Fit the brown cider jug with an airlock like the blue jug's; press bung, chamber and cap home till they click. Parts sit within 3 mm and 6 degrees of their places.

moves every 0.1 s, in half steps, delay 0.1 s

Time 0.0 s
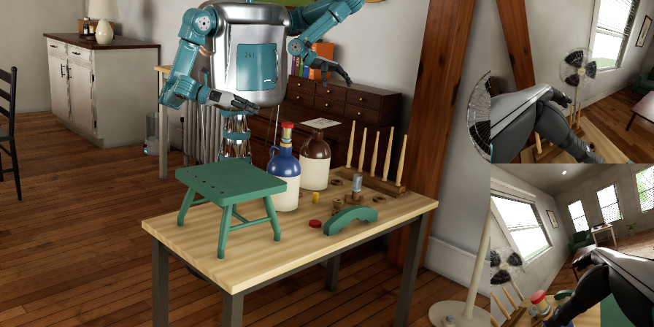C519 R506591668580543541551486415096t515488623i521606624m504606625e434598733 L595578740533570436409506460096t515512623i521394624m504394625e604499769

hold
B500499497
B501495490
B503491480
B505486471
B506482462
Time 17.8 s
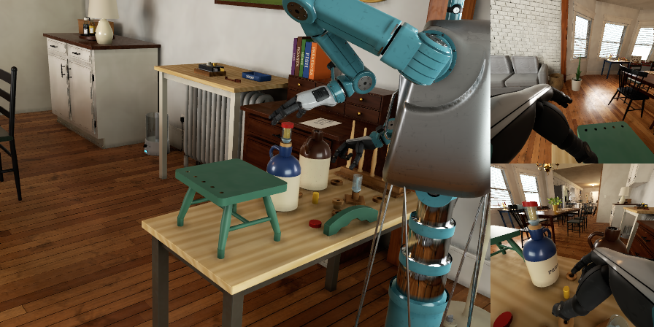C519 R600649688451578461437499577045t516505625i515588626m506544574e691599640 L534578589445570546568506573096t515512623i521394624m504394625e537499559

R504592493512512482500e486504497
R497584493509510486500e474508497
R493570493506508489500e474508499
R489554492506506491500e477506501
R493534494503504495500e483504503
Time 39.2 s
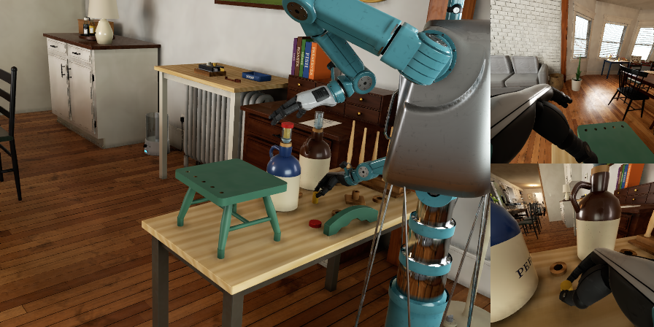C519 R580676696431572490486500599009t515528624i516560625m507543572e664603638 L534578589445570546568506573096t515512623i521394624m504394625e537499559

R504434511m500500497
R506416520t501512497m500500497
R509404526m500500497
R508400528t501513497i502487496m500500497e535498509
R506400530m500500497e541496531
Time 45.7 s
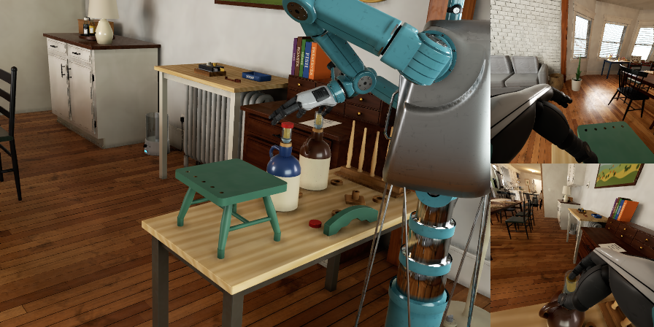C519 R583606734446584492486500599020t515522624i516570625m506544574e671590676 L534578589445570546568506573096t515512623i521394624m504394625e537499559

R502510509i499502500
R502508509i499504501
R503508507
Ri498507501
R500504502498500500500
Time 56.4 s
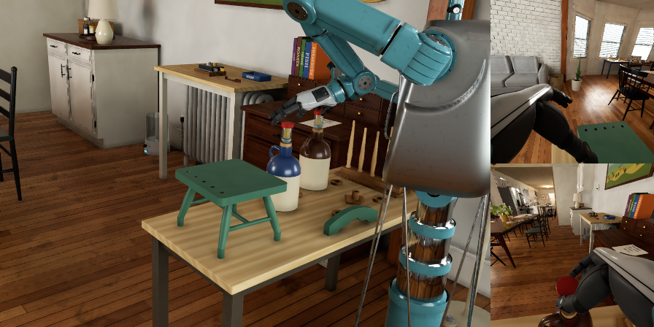C519 R582607741435574482472500596028t516517624i516574626m506545565e678584683 L534578589445570546568506573096t515512623i521394624m504394625e537499559

R501472494t500497500i500502500
R506476481t500494500i500507500m500500501
R511488468t500496500i500507500m500499505
R511498466t500499500i500505500m500499507
R508504469
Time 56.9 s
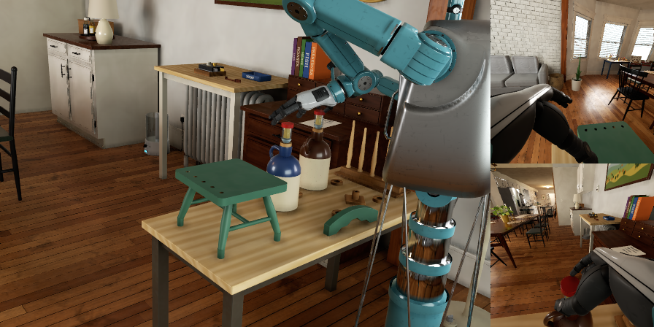C519 R584602735435574482473499596036t515512624i515581626m506544570e682585681 L534578589445570546568506573096t515512623i521394624m504394625e537499559

R506512481m500500504
R504518493
R502522498m500500502
R504532499i499499500
R504538499
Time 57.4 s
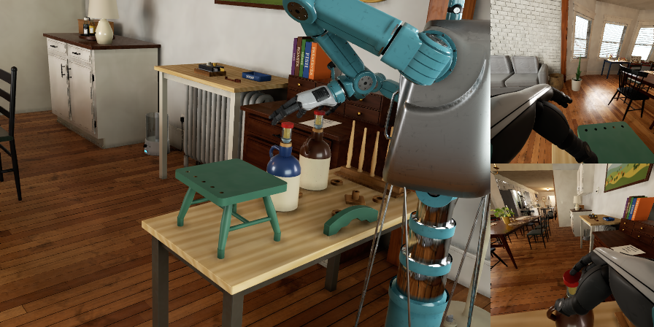C519 R585604733433573483473497596035t516512624i518582626m506544574e684586679 L534578589445570546568506573096t515512623i521394624m504394625e537499559

R504542499
R503542496i496500500
R501542496i495500499
Ri494499499
Ri493499500
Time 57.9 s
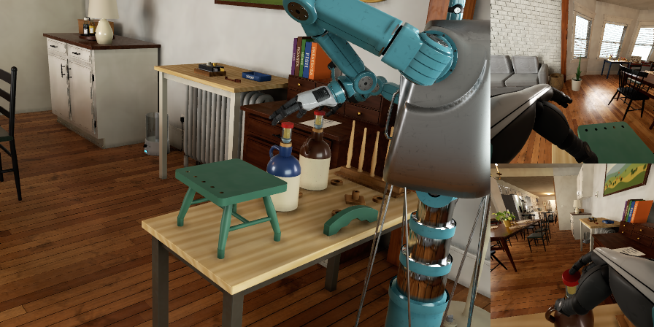C519 R585605733432572485473494596035t516512624i519582625m506544574e684587677 L534578588445570546568506573096t515512623i521394624m504394625e537499560

Ri492499500
hold
R500538498i492499500
R498518500i492499500
R496498499
R496486501i493498500
R500474500
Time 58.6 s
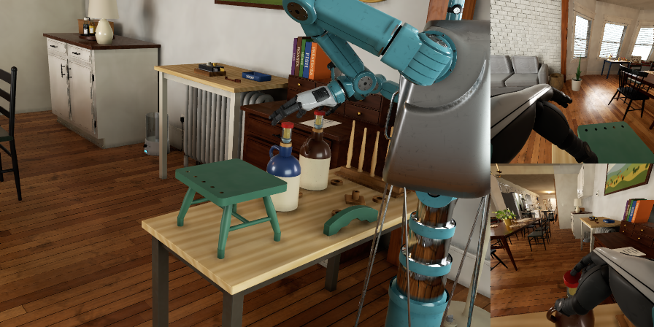C519 R584604733434573483472497596035t516512624i513581625m506544574e683586679 L534579589445570546568506573096t515512623i521394624m504394625e537499559

R504458499i498499500
R508450500i501500500
R509438498i502500499
R511426498
R513422499498500502500
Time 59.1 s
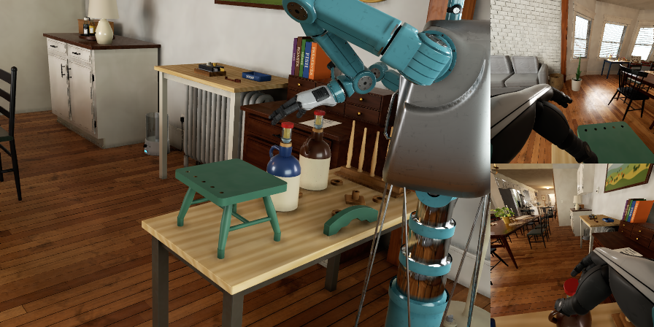C519 R586591732435574482473499596035t516512624i514581625m506544574e684582684 L534578589445570546568506573096t515512623i521394624m504394625e537499559

R515426499
R514436501
R510448500500500500500
R506472501
R502492500
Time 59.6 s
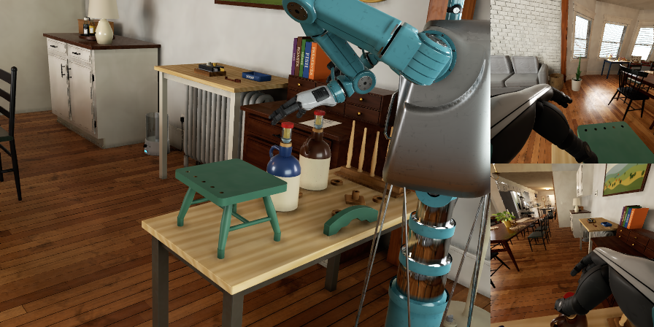C519 R589574732434573482473500596035t516512624i515581625m506544574e685576689 L534578589445570546568506573096t515512623i521394624m504394625e537499559

hold
hold
hold
hold
hold
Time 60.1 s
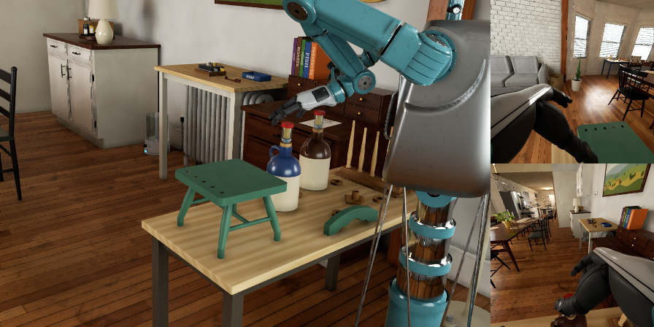C519 R589573732434573481473500596035t516512624i515581625m506544574e685576689 L534578589445570546568506573096t515512623i521394624m504394625e537499559

hold
hold
hold
hold
hold
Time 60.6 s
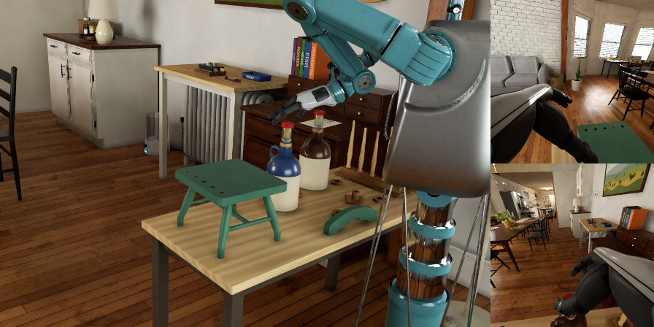C519 R589573732434573481473500596035t516512624i515581625m506544574e685576689 L534578589445570546568506573096t515512623i521394624m504394625e537499559

done
